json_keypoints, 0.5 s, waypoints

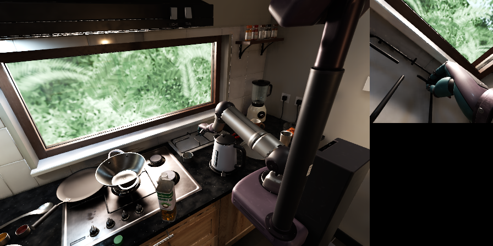R 811 -135 43, 42 0 -91, 91 0 42, 0, tips 15 41 124, 22 51 125, 4 50 125, -12 52 121, -28 52 110. Base. Camera -226 557 790, 78 -42 -46, -50 -87 -5
{"arm": {"points": [760.5, -134.5, 151.3, 802.3, -134.9, 38.4, 820.4, -134.9, 46.8], "thumb": [15.5, 41.1, 123.8], "index": [21.8, 50.6, 124.8], "middle": [3.9, 49.8, 125.0], "ring": [-12.4, 52.5, 121.3], "little": [-27.9, 51.5, 109.7]}, "base": [0.0, 0.0, 0.000]}

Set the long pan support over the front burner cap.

{"arm": {"points": [716.0, -117.9, 230.7, 758.3, -113.7, 118.0, 776.3, -111.9, 126.7], "thumb": [21.4, 81.2, 98.5], "index": [19.0, 29.2, 112.4], "middle": [5.1, 37.7, 118.3], "ring": [-11.7, 47.3, 118.7], "little": [-26.3, 48.1, 109.0]}, "base": [0.2, -0.4, 0.000]}
